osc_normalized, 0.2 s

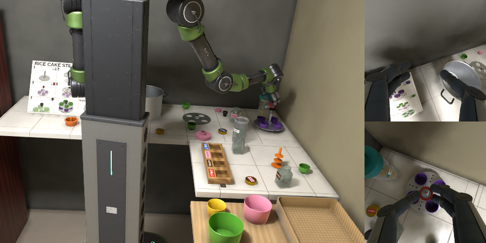R 528 -710 1059, 25 -37 -89, -80 -60 2, 19, tips 0 -18 145, 12 18 146, -12 17 146. L 486 219 1247, 73 -21 -65, -27 -96 0, 60, tips 0 39 145, 12 -38 147, -12 -38 146. Base. Camera -1318 -378 1708, 91 8 -41, 13 -99 8

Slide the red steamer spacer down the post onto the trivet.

[-0.006, -0.002, -0.092, -0.027, -0.006, -0.014, 0.93, 0.000, 0.000, 0.000, 0.000, 0.000, 0.000, 0.000, 0.000, 0.000, 0.000, 0.000, 0.000, 0.000, 0.000, 0.000, 0.05, 0.000, 0.000, 0.000, 0.000, 0.000, 0.000, 0.000, 0.000, 0.000, 0.000, 0.000, 0.000]
